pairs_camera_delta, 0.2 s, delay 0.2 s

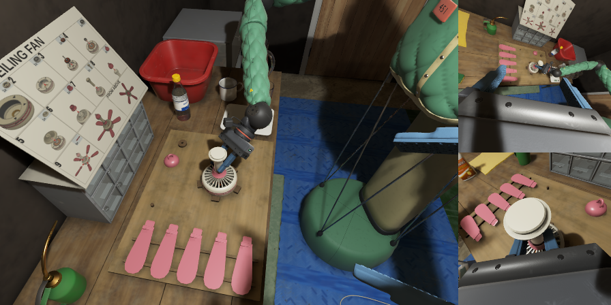R -37 42 838, -63 77 13, -63 -59 50, 29. L 138 45 212, -56 -5 82, 42 -88 23, 110. Camera 792, -1 -64 -77

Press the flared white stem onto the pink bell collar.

R: position x=-1 y=+10 z=+11 rotation rx=+0.0 ry=-0.2 rz=+0.1 grip=-28 | L: position x=+0 y=+0 z=+0 rotation rx=-0.1 ry=+0.0 rz=+0.0
